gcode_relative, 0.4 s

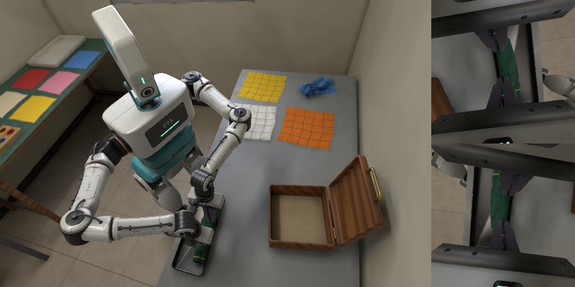R 472 -213 70, -4 9 -99, 92 40 0, 6. L 434 -125 70, 4 -10 -99, -91 -40 0, 7. Base. Camera 825 -322 1052, -50 39 -77, 74 65 -15

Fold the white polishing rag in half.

T1 G91 G1 X0.1 Y-0.1 Z0.4 A-0.1 B0.1 C0.0 S8.1
T2 G91 G1 X0.3 Y0.4 Z0.1 A0.0 B0.0 C0.0 S9.1
